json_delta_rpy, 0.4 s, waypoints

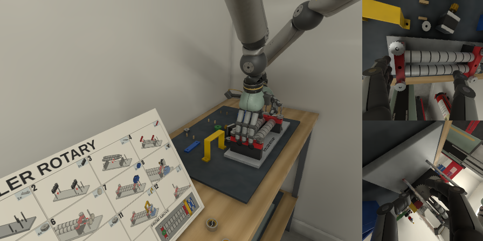R 415 -376 71, -37 79 -49, -76 5 65, 30, tips 0 -25 145, 23 14 145, 0 22 147, -23 78 145. L 417 -153 115, -2 -19 -98, -11 -97 19, 126, tips 0 76 145, 23 -74 147, 0 -74 146, -23 -74 146. Base. Camera 258 549 473, 50 -76 -43, -85 -52 -6

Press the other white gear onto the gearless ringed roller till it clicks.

{"right": {"position": {"x": 1.0, "y": 5.7, "z": 0.2}, "rotation": {"roll": 0.0, "pitch": 0.0, "yaw": -0.1}, "grip": 0.12, "thumb": {"thumb_x": 0.0, "thumb_y": 7.3, "thumb_z": -1.8}, "index": {"index_x": 0.0, "index_y": -0.2, "index_z": -0.4}, "middle": {"middle_x": 0.0, "middle_y": -12.7, "middle_z": -3.9}, "ring": {"ring_x": 0.0, "ring_y": 0.4, "ring_z": 0.0}}, "left": {"position": {"x": 0.2, "y": -1.0, "z": -22.0}, "rotation": {"roll": -0.1, "pitch": -0.1, "yaw": 0.0}, "thumb": {"thumb_x": 0.0, "thumb_y": -0.1, "thumb_z": 0.0}, "index": {"index_x": 0.0, "index_y": 0.2, "index_z": -0.1}, "middle": {"middle_x": 0.0, "middle_y": 0.4, "middle_z": 0.1}, "ring": {"ring_x": 0.0, "ring_y": -0.1, "ring_z": -0.1}}, "base": {"forward": 0.1, "left": -0.2, "turn_left": 0.0}}
